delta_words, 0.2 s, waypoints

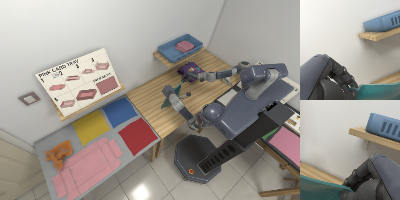R 310 974 911, -58 81 -2, -61 -42 67, 0, tips 17 39 125, 23 52 126, 5 49 127, -13 47 122, -28 49 109. L 172 920 750, 7 80 60, 50 49 -71, 0, tips 15 -44 123, 21 -56 126, 4 -55 124, -13 -50 122, -28 -53 109. Base. Camera 1225, 2 81 58, 100 -2 0

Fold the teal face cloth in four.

R right 27 up 14 away 4 tipaway 5 ccw 6 tipright 7 open 1t501521492i498488495m500492496r500500500l500500500 L right 16 down 22 tipaway 7 cw 6 tipright 3t501486494i499509496m500503499r500500500l500500500 B500500500
